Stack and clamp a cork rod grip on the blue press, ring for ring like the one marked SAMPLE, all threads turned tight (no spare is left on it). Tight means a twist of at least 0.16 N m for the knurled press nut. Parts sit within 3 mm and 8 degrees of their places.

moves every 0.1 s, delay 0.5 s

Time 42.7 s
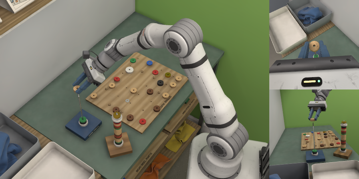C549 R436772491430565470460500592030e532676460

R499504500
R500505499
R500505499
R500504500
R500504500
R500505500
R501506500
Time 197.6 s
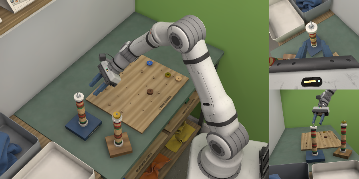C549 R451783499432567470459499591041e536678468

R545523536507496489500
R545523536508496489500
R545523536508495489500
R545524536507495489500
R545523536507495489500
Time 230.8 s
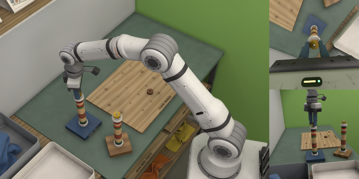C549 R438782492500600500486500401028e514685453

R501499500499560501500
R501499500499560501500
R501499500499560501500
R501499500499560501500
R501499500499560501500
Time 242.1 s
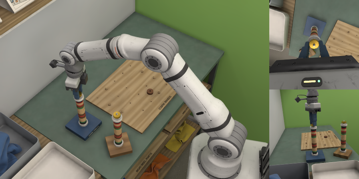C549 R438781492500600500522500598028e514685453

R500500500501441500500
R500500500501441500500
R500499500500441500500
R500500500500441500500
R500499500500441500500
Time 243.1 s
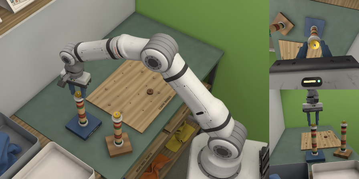C549 R438782492500600500404500528038e514685453

R500500500501441500500
R500500500501441500500
R500500500501441500500
R500500500501441500500
R501500500501441500500
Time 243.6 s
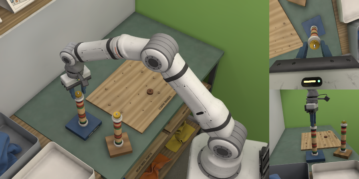C549 R438782492500600500426500433038e514685453

R500499500500441500500
R500500500500441500500
R500500500501445500500
R501500500501464500500
R500499500500484500500
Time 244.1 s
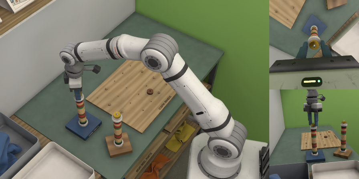C549 R438782492500600500519500402038e514685453

R500500500500497500500
R500500500500500500462
hold
hold
hold
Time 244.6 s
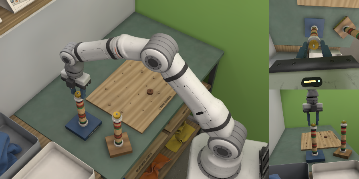C549 R438782492500600500589500455038e514685453

hold
hold
R501500500500504500500
R501500500500523500500
R501500500500544500500
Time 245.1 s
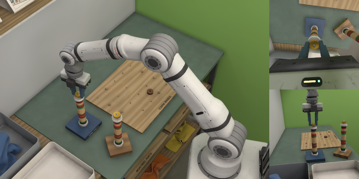C549 R438782492500600500590500457029e514685453

R501500500499556500500
R501500500499559500500
R501500500499559500500
R501500500499559500500
R501500500499559500500
R501500500499559500500
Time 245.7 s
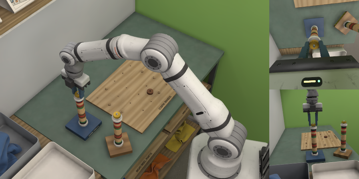C549 R438782492500600500574500433029e514685453

R501500500498559500500
R501500500498559500500
R501499500499559500500
R501499500499559500500
R501499500499559500500
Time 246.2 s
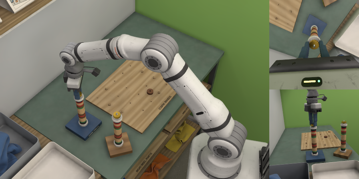C549 R438782492500600501482501402029e514685453

R501499500499560500500
R501499500499560500500
R501499500499559500500
R501499500499559500500
R501499500500559500500
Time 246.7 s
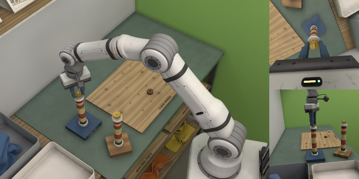C549 R438782492500600500407500464029e514685453

R502499500500559500500
R502499500499559500500
R502499500499559500500
R502499500499556500500
R502499500499537500500
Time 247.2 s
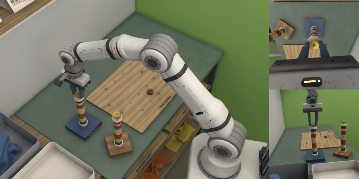C549 R438782492500600500420500561029e514685453

hold
hold
hold
R501499500500500500500
hold
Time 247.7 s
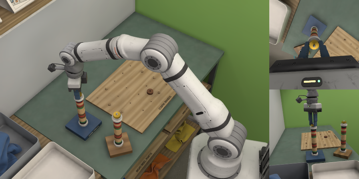C549 R438782492500600500509500600029e514685453

hold
hold
R500500500500500500500
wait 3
R501500500500500500510
R501500500500499500509
hold
R501499500
R501499500500495499500
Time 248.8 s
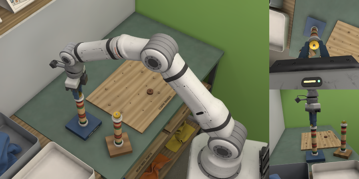C549 R438782492499600500523500597029e514685453

R501499500500476499500
R500500500500457500500
R500500500500446500500
R500500500500444500500
R500500500501443500500
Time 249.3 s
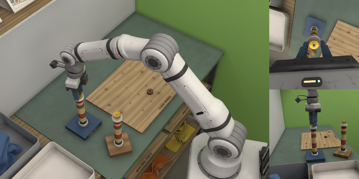C549 R438782492500600500522500598038e514685453

R500500500501444500500
R500499500500444500500
R500499500500444500500
R500500500500443500500
R501500499501448500500
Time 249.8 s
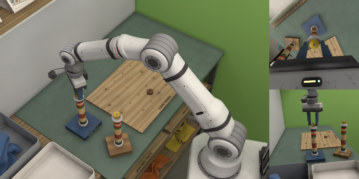C549 R438782492500600500447500585038e514685453

R500500500500467500500
R500500500
hold
R501500500500500500462
hold
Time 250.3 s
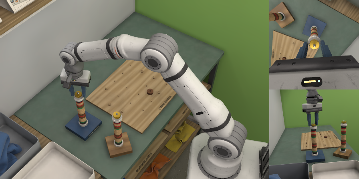C549 R438782492500600500400500504038e514685453

hold
hold
hold
hold
R501499500500504500500
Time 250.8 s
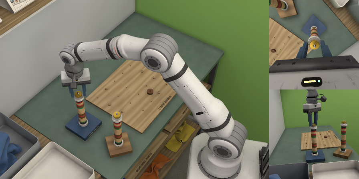C549 R438782492500600500401500484038e514685453

R501499500500518500500
R501499500500531500500
R501499500500533500500
R501499500500528500500
R501499500500525500500
R501499500500525500500
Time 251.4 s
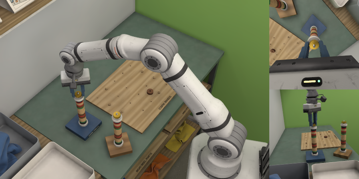C549 R438782492500600500401500486029e514685453

R501499500499524500500
R501499500499524500500
R501499500500524500500
R500499500500496500500
hold
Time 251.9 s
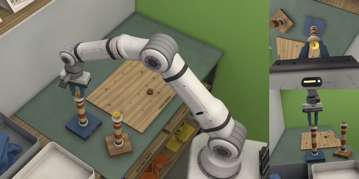C549 R438782492500600500406500533029e514685453

hold
hold
hold
R500500499500508500500
R500500499500515500500
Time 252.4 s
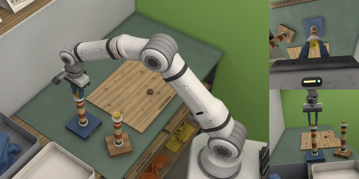C549 R438782492500600500420500560028e514685453

R500500499500520500500
R500500499499519500500
R500500499499514500500
R500500500500509500500
R500500500500505500500
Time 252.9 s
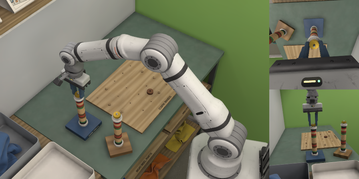C549 R438782492500600500418500558028e514686453

R500500500500504500500
R500500500500503501500
hold
hold
R500500500500501500500
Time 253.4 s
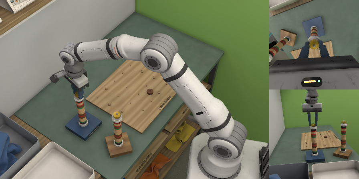C549 R438782492500600500434500575028e514686453

hold
R500500500500501500520
hold
hold
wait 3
R501497500
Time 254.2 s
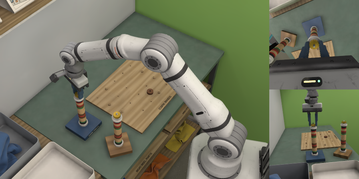C549 R438782492500600500436500577028e514685453

R501493500
R501486500
R500478500
R505470497500500500532
R513464493
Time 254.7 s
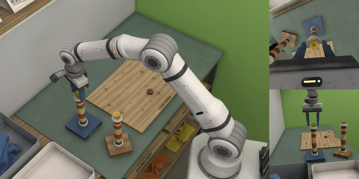C549 R438782492500600500437500577048e514686453

R525467488
R535476483
R538486482
R534491484
R525494488
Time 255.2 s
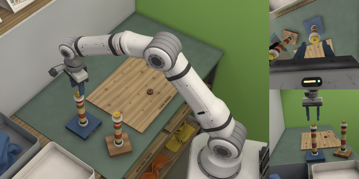C549 R439772491500600500437500577048e517683452

R516497492
R509498496
hold
hold
R500500500
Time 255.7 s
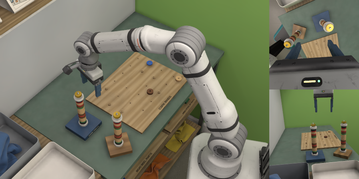C549 R455763483499600500437500577080e532671445

hold
hold
hold
hold
hold
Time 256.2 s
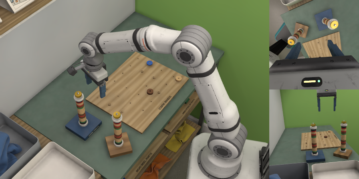C549 R458762482500600500437500577080e536669443

hold
hold
hold
hold
hold
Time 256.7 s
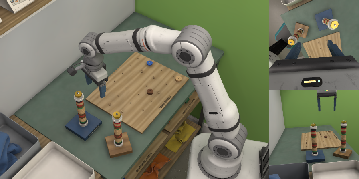C549 R458762482500600500437500577080e536669443

done
